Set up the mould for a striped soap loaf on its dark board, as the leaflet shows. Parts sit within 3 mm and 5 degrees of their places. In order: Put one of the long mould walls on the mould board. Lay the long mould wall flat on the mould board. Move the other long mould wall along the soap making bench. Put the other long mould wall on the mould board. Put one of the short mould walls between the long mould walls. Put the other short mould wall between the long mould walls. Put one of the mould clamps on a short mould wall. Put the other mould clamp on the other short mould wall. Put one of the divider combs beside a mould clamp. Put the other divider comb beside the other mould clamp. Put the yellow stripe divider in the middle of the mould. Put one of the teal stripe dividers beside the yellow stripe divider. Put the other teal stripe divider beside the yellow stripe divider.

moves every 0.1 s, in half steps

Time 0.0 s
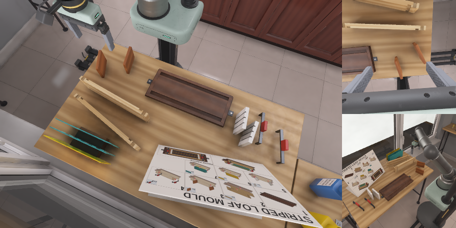C571 R441610350498600499409499541110e522544393

hold
hold
R502496500498498500500
R504488499496494501500
R508480499494492501500
R509472496492488503500
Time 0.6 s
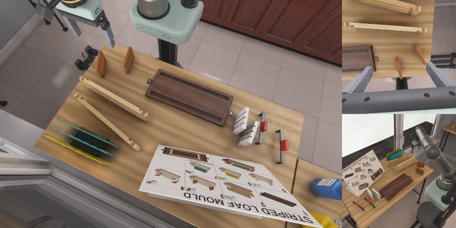C571 R442607350498600497407499537110e523543396

R511466496491484504500
R512460498490482502500
R514456499488480502500
R516452501487476504500e502470558
R515450503484474503500e496466566
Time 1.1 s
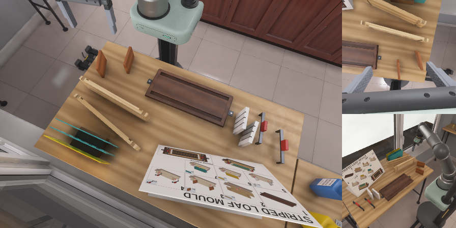C571 R447595350497599484401499517110e524537408

R511450504482474503500e491468565
R509450504482472503500e486468568
R510452508484470501500e478468569
R504458509484468501500e470468568
R499464508484468501500e463470566
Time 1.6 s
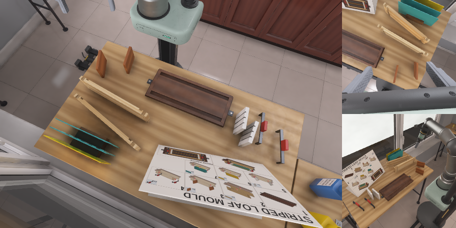C571 R448583352501595469400499492110e519528426

R496470511484470499500e455472563
R491478508486470499500e447474556
R487488504486468499500e440476548
R484500501487468498500e434480540
R484510499491470497500e430482531
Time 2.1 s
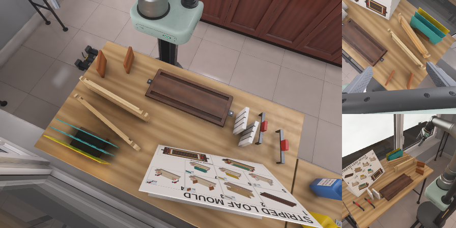C571 R446578353514590458407497463110e503521440

R483518495493472497500e431486521
R482528491493472497500e431490511
R484536489496472499500e433494500
R487544486498472498500e437496491
R491550485500474500500e440498482
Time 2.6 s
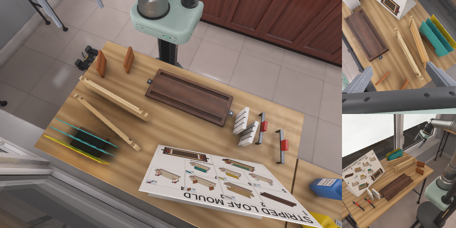C571 R441588350528587460422496437110e484518441

R493554485502476500500
R495554485502476500500
R495554485502478502500
R499554486502478502500e466508468
R504552487504480501500e475508464
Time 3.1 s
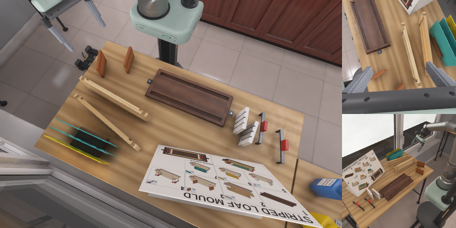C571 R441603346536588469438498422110e471519433

R504550489505482503500e479508465
R503544493505484503500e482506469
R505538495505486503500e487506472
R505532493502488502500e489506475
R503526495502492502500e492506481
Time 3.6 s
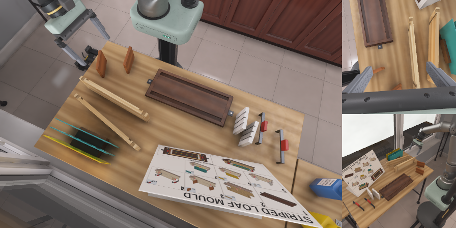C571 R442614344537590478449500414110e467521424

R502518498502494502500e496504487
R502512500e498502490
R500506500500498500500
hold
hold
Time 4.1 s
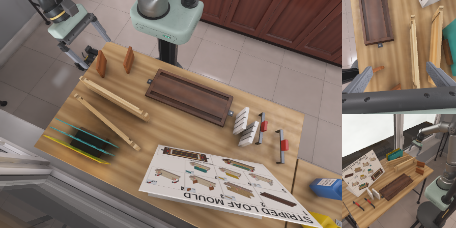C571 R442616344537590479452500412110e466522422

R498510486499502504500
R492522469497506507460
R487536450497508509460
R484548436496510511460
R482556424496510511472
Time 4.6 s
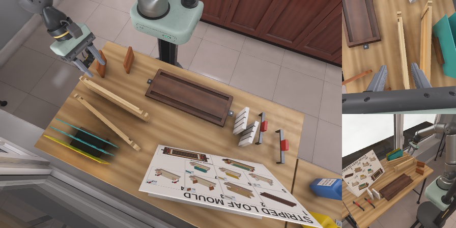C571 R439625332529592475446494416042e464525415

R482558422497510507500
R481560420498512502500
R484560422500510498500
R486556425501508494500
R488552431502508489500
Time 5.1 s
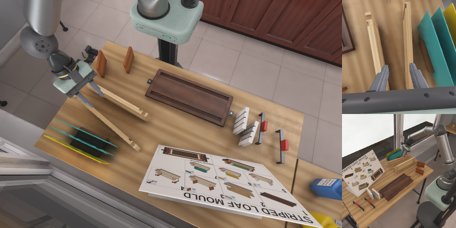C571 R436640312528592473440495420042e455536395

R490540445500506490500
R493530461501504492500
R496516478501502494500
R500508488499502496500
R499502494
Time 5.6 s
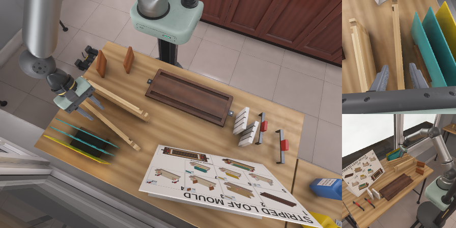C571 R435647303533590473437500423042e450545386

hold
hold
hold
R506514497
R511530492
R516542487
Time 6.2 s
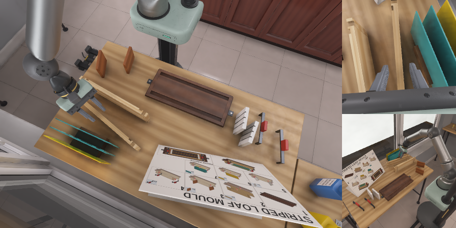C571 R436650302533590473437500423042e450546385

R518546485
R516542487
R512534490500498500500
R507522495
R504512497
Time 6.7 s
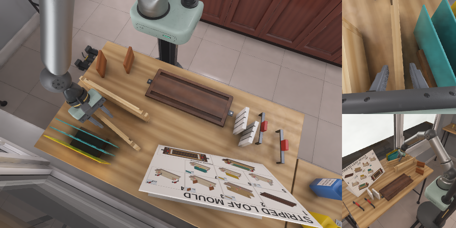C571 R439660299534590473437500422042e449551380

R502504498
R502502500
hold
hold
R500500500500500500460
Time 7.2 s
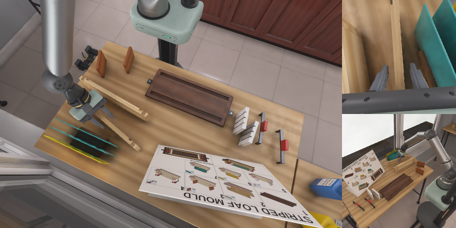C571 R440661299533590473437500422042e449552379

R500500500500500500460
R500500500500500500473
hold
hold
hold
R500480500
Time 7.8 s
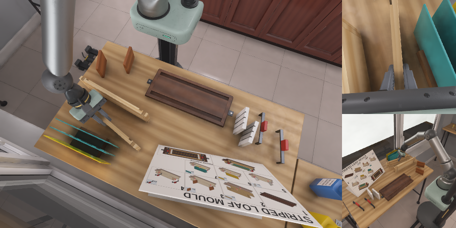C571 R440661299534590473437500422016e449552379

R500454500
R504426501
R513408504
R536408508500496500500
R561420513500494500500
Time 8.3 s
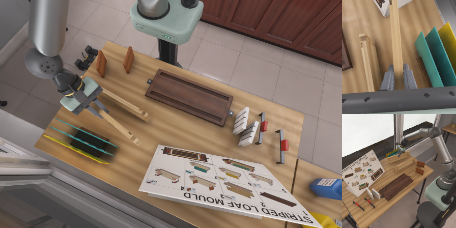C571 R445640300534590474438500421016e455542386

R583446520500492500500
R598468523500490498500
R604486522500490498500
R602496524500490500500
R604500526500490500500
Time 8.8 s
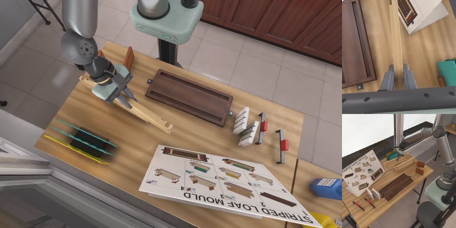C571 R472634307536590477446500416016e467533395

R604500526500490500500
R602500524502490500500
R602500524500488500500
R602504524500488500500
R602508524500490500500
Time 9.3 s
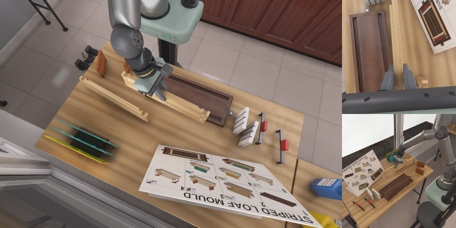C571 R500635315538590481454500411016e476529400

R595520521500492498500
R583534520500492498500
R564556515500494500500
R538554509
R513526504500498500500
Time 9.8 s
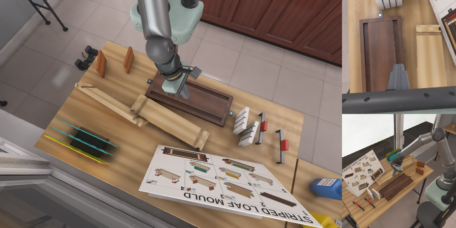C571 R518646319539590482459500409000e481532395

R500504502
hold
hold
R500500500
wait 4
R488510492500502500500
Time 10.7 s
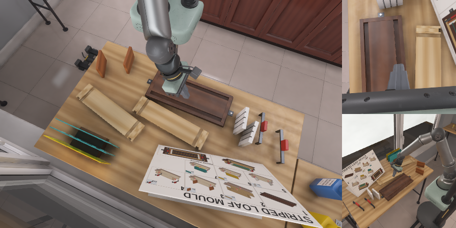C571 R518646319539590482459500409000e481532395

R474524480500504500540
R460538469500508500540
R448548461500510500540
R442554458500510500540
R443552457500510500540
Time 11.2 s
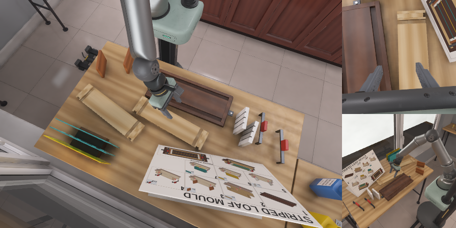C571 R505658309538590480452500412079e476539385

R457540467500508502537
R469530475500506502500
R481518485
R488510492500502500500
R495502497
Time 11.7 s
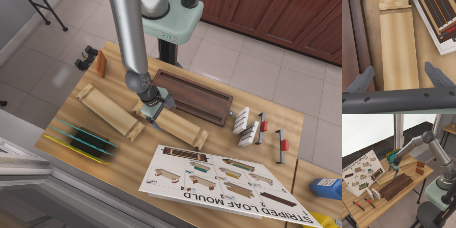C571 R499664304536591479449500414104e473545379

hold
hold
hold
R506516497498500500500
R513532494
R515538491
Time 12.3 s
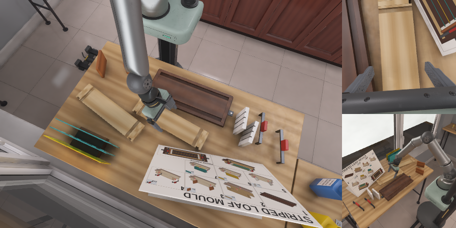C571 R500667303536591478449499414104e473547376

R512532490
R509524494
R508514497
R504506497
hold
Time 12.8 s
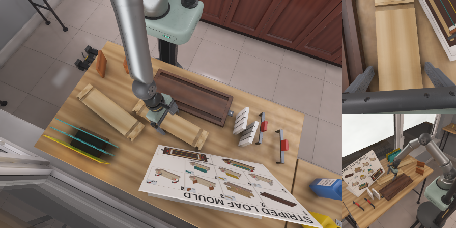C571 R502673302536591478449499414104e473551373

hold
R500500500500500502460
R500500500500500502460
R500500500500500500460
R498500500500502500460
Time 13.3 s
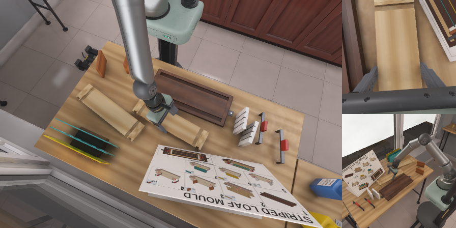C571 R502673302536591478449499414083e474551373

R498500500500502500490
R500500500500500500490
R500500500500500500490
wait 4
R500480500
R500460502500498500500
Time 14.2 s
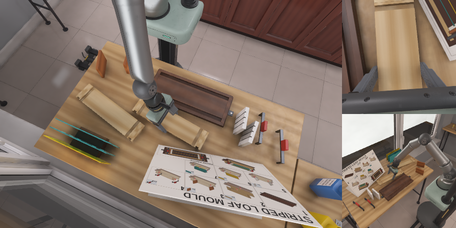C571 R502672302535591478448499414083e475550374

R508452511500482500500
R516456520500464500500
R519468525500452500500
R519482529500446498500
R522494531500444498500
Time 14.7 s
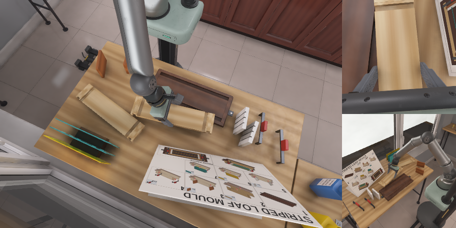C571 R506662307541591491481499402083e474546377

R522496531500444500500
R522498533500444500500
R520500531502444500500
R518500531502446500500
R518498531500444500500
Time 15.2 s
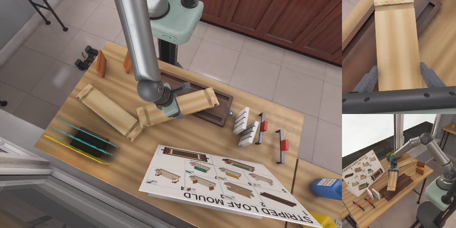C571 R511662316540591514534499406083e474549374

R518500533500444500500
R518500529500444500500
R518500529500444500500
R518498529500444500500
R516498530500444500500
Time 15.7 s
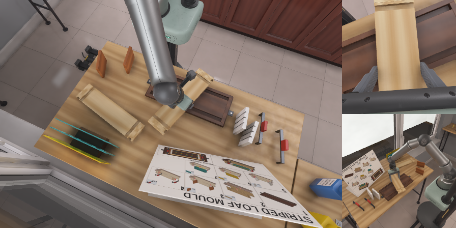C571 R516662325526591532579499438083e478551372

R515500528502446500500e513508492
R515500528502446500500e515508493
R515500528500444500500e520504496
R515498528500444500500
R515498526500444502500
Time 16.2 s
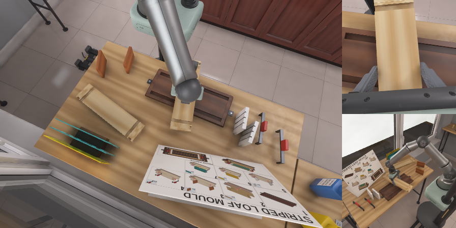C571 R520663332506591542599499487083e483553371

R515500526500444502500
R515500526500444500500
R513498524500446500500
R514498524500446500500
R516500523500444500500
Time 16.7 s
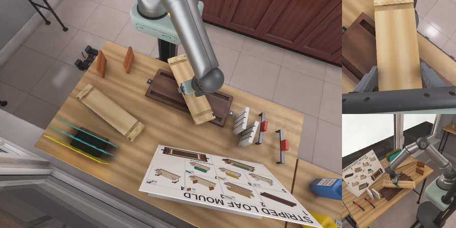C571 R523663340483591538592500540083e490552372

R516500523500444500500
R516500521500444500500
R516500521500444500500
R516502520500448502500
R515504518500452502500
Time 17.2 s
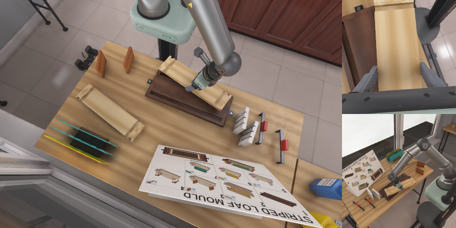C571 R527663346466591524558500582083e497549375

R512508512500464500500
R508512509500478500500
R503512504500490500500
R500508502
R500504500
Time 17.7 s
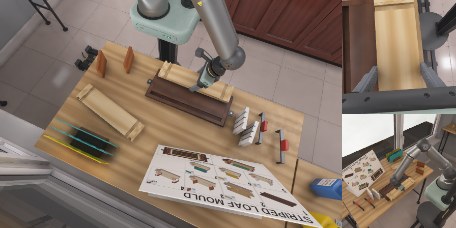C571 R529666348461591517541500591083e499550376

R500502500500500500500
hold
hold
R500502500502498500500
R498506500504498497500
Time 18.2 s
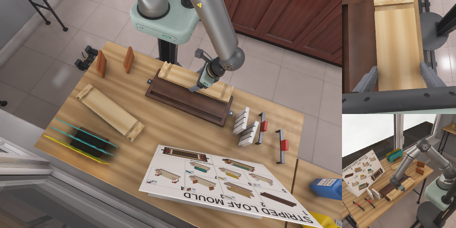C571 R529668348462591517540499592083e499550375

R498508500
R500506502
hold
R500502500500500500517
R500502500
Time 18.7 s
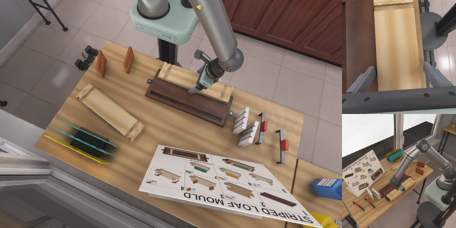C571 R529669348462591518540499592100e499551374

hold
hold
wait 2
R498484498
R498464498e484482513
R500454500
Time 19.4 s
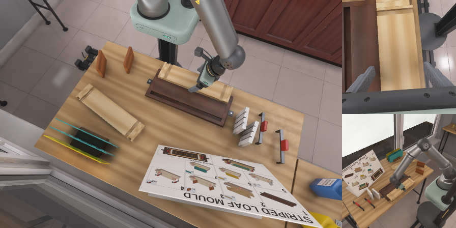C571 R529663348462591518540499592100e498549376

R500458500
R500470500
R500482502
R500492500
hold
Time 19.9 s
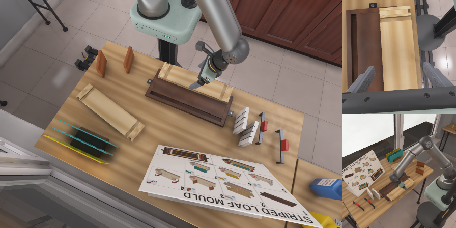C571 R529658348462591518540498592100e496546379

R500500500
hold
B500499500
B500491500
B500477500
B500462500
B500451500
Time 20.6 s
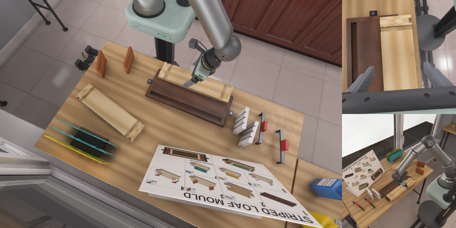C571 R521658352462591518540498592100e488546383

B500446499
B500447499
B500453500
R502500500 B500465500
B500480500
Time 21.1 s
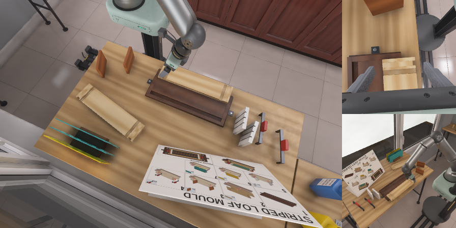C571 R496657362463591518540498592100e463545393

hold
hold
hold
hold
hold
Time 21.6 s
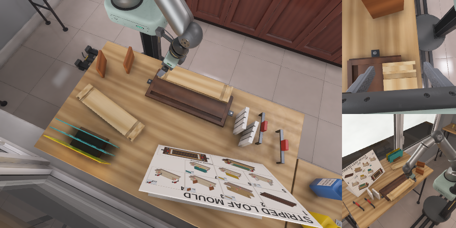C571 R495658363462591518540498592100e462546394

hold
R508500501490496502500
R520498498480490502460
R534498498468484502460
R540498497456480504460
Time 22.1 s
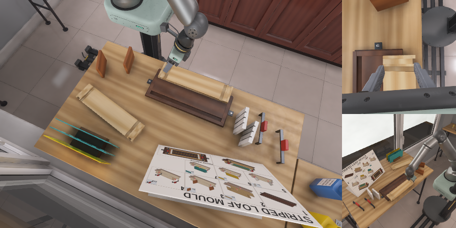C571 R500658362461592497531516593057e466542398

R547496500450478503464
R551496499447476501500
R551496499445474502500
R551496501445474500500
R549498501447476500500
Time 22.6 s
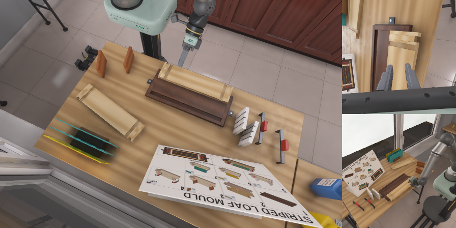C571 R513657363466579449513557581024e482538412

R545500504447476500500
R546500506447476498500e565528512
R544502508446476494500
R543506511446476494500
R541510515446476494500
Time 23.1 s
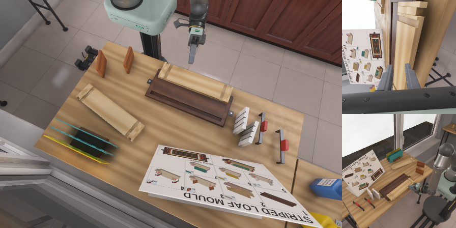C571 R526658366487540409501592540024e501547417

R537516516448476491500
R533522514452478493500
R523530514466486494500
R514534508481492495500
R504526501
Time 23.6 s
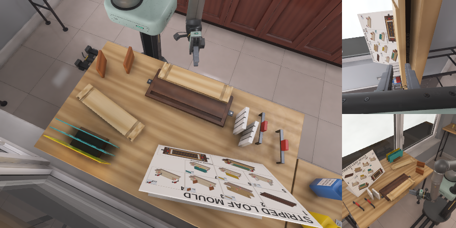C571 R532664369502510401504599510024e521569417

R500518500498500500500
R498508500
hold
R500500500500500500500
hold
R500502498
R499502484
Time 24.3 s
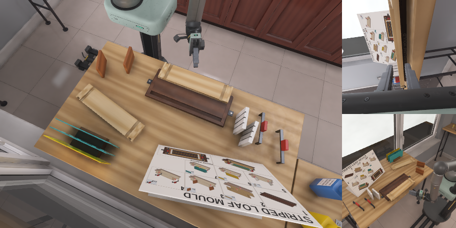C571 R532666369503509400504600509024e522572417

R501502469
R501502461
R501504459
R499504460
R501502461
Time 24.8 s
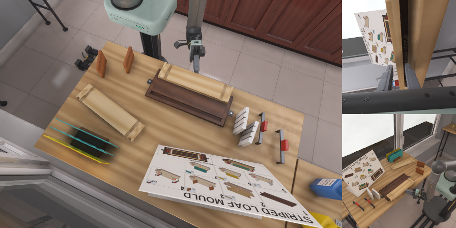C571 R532667360502509400504600509024e520572413

R500502465
R499504470
R500502478
R502502487
R501500494
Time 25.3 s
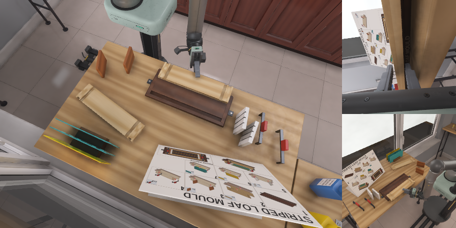C571 R533668352503509400504600509024e519573410

hold
hold
R500500500500500500476
hold
hold
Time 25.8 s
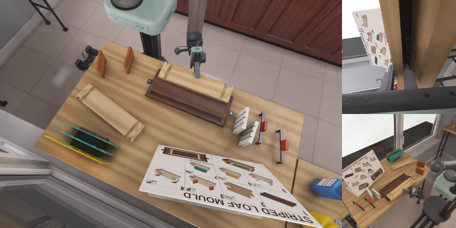C571 R533668351502509400504600509017e519573410

hold
hold
hold
R500486502
R500460502508500499500
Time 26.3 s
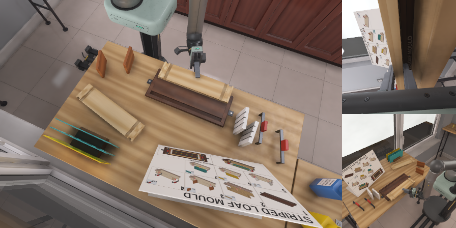C571 R533666351502508400503600508016e518572410

R498426498509500496500
R497410494515502495500
R494420489531504492500
R492440487546504487500
R491460485554504484500
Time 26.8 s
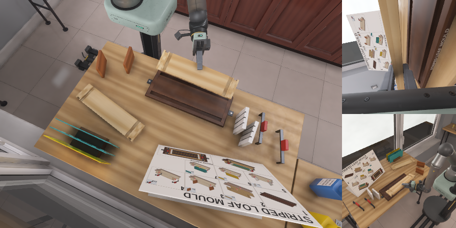C571 R531647349501534406510594534016e497544416

R492476489556504482500
R494490491555504480500
R494496491553504476500
R496500491548502475500
R497502492546502475500e446492481
